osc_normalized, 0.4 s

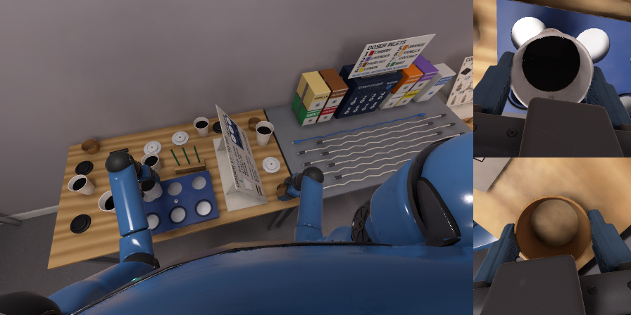R 373 -318 40, 17 23 -96, 79 -62 -1, 76. L 507 259 173, 15 0 -99, 0 -100 0, 79. Base. Head -14 60. Camera 95 -16 954, 48 -12 -87, -25 -97 0

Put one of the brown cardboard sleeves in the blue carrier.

[0.038, 0.096, 0.316, 0.028, -0.026, 0.032, -0.57, 0.000, 0.000, 0.000, 0.000, 0.000, 0.000, -0.64, 0.000, 0.000, 0.000, 0.000, 0.000]
